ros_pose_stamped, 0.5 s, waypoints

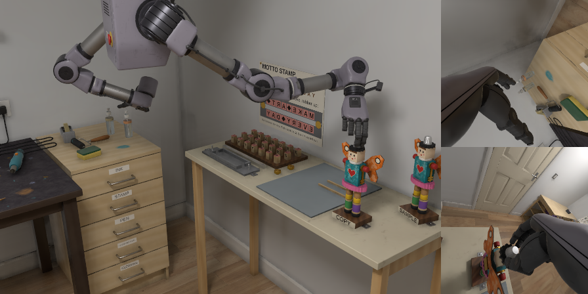R 590 -402 1076, 0 0 -100, -44 -90 0, 29, tips 15 24 124, 22 68 125, 5 69 125, -11 40 64, -27 38 57. L 23 484 1012, -69 59 -42, -71 -66 24, 96, tips 15 12 123, 26 -105 124, 5 -106 125, -16 -106 122, -40 -102 103. Base. Camera -281 -1641 1643, 30 88 -37, 94 -33 -3
right_pose: {position: {x: 0.5898, y: -0.4020, z: 1.0761}, orientation: {x: -0.974, y: 0.226, z: 0.000, w: 0.001}}
right_gripper: {position: 0.0290}
right_thumb: {thumb_x: 0.0149, thumb_y: 0.0245, thumb_z: 0.1241}
right_index: {index_x: 0.0224, index_y: 0.0683, index_z: 0.1247}
right_middle: {middle_x: 0.0050, middle_y: 0.0686, middle_z: 0.1249}
right_ring: {ring_x: -0.0114, ring_y: 0.0403, ring_z: 0.0641}
right_little: {little_x: -0.0272, little_y: 0.0379, little_z: 0.0575}
left_pose: {position: {x: 0.0229, y: 0.4837, z: 1.0123}, orientation: {x: -0.744, y: 0.397, z: 0.524, w: 0.117}}
left_gripper: {position: 0.0960}
left_thumb: {thumb_x: 0.0150, thumb_y: 0.0120, thumb_z: 0.1231}
left_index: {index_x: 0.0259, index_y: -0.1054, index_z: 0.1244}
left_middle: {middle_x: 0.0050, middle_y: -0.1062, middle_z: 0.1253}
left_ring: {ring_x: -0.0161, ring_y: -0.1063, ring_z: 0.1217}
left_little: {little_x: -0.0397, little_y: -0.1020, little_z: 0.1032}
base: {forward: 0.0000, left: 0.0000, turn_left: 0.000}

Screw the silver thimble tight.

right_pose: {position: {x: 0.5887, y: -0.4014, z: 1.0759}, orientation: {x: -0.985, y: -0.174, z: -0.003, w: -0.002}}
right_gripper: {position: 0.0289}
right_thumb: {thumb_x: 0.0151, thumb_y: 0.0247, thumb_z: 0.1241}
right_index: {index_x: 0.0220, index_y: 0.0684, index_z: 0.1247}
right_middle: {middle_x: 0.0050, middle_y: 0.0690, middle_z: 0.1249}
right_ring: {ring_x: -0.0114, ring_y: 0.0400, ring_z: 0.0659}
right_little: {little_x: -0.0271, little_y: 0.0379, little_z: 0.0595}
left_pose: {position: {x: 0.0234, y: 0.4837, z: 1.0122}, orientation: {x: -0.744, y: 0.397, z: 0.524, w: 0.117}}
base: {forward: 0.0000, left: 0.0001, turn_left: 0.000}
